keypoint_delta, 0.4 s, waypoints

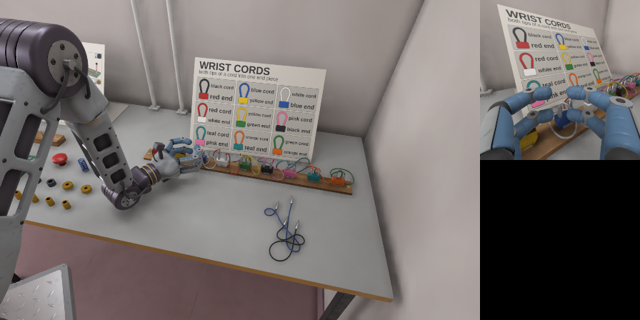R -119 553 658, 68 1 73, 73 -1 -68, 19, tips 19 -18 131, 18 17 131, -18 17 130, -18 -17 131. Camera 622, 2 67 74, 100 -3 0

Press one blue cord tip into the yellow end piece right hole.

R491475476497513501498508503t500500500i500500500m500500500r500500500
